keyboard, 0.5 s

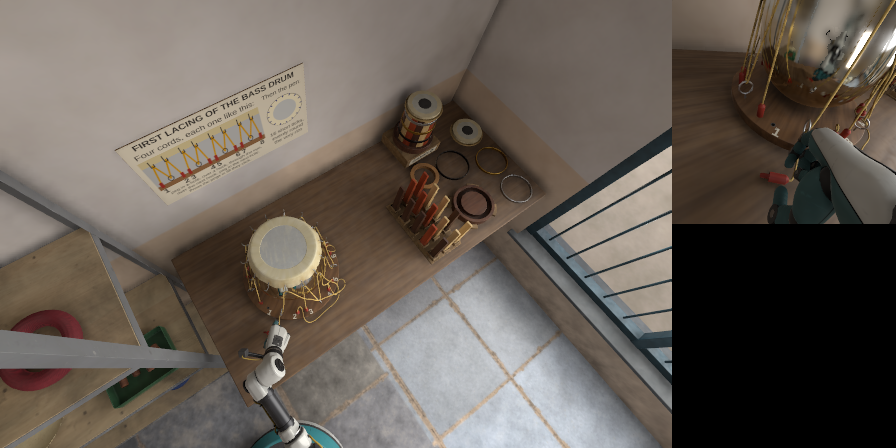R -205 1375 113, -31 95 10, 33 1 94, 14, tips 17 27 106, 17 67 108, 7 44 74, -10 40 66, -22 39 59. Base. Camera 1405, 3 92 38, 100 -3 0

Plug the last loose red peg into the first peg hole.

> r2 s2 i5 q2 j14 x1
